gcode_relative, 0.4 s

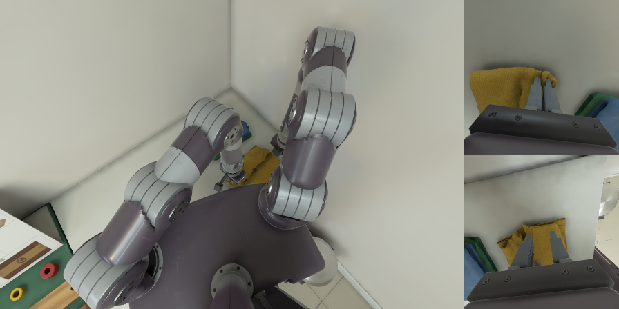R 272 -345 68, -2 0 -100, -95 -31 2, 35. L 263 -133 33, 1 -1 -100, 92 40 0, 7. Base. Camera -1 -26 873, 40 -16 -90, -37 -93 0

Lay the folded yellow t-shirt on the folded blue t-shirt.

T1 G91 G1 X2.1 Y1.2 Z0.2
T2 G91 G1 X0.0 Y0.0 Z0.0 A0.0 B0.0 C0.0 S7.4
